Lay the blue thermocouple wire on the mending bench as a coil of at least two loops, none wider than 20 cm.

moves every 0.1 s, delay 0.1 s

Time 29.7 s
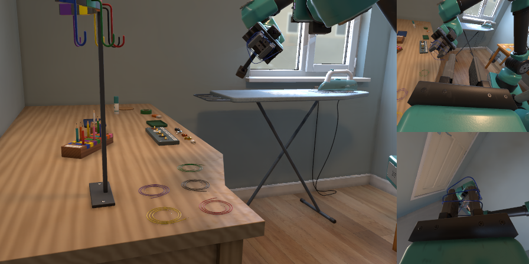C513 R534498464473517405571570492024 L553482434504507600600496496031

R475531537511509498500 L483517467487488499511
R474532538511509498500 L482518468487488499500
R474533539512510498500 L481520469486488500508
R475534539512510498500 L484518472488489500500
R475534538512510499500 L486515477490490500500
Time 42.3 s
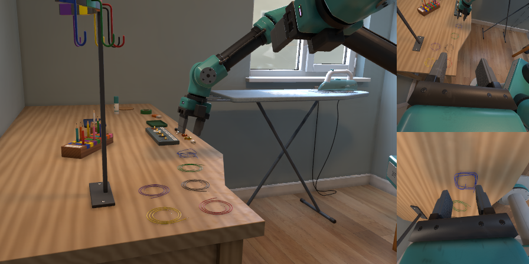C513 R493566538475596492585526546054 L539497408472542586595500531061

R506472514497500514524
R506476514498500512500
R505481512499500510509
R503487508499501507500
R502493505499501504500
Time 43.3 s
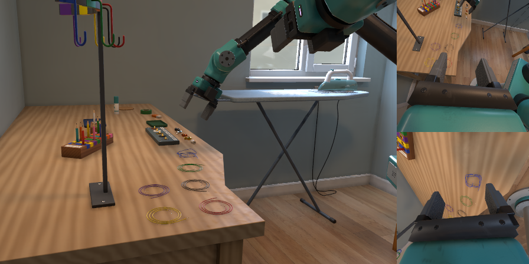C513 R496552546452587488576548544085 L539497408472542586595500531061

hold
hold
hold
hold
hold
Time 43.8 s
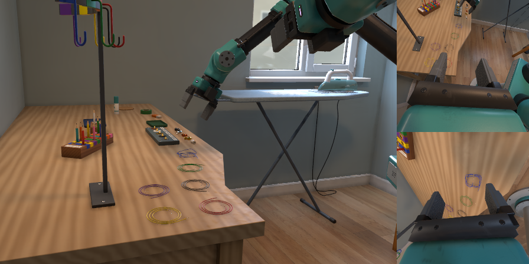C513 R496552546452587488576548544085 L539497408472542586595500531061

done
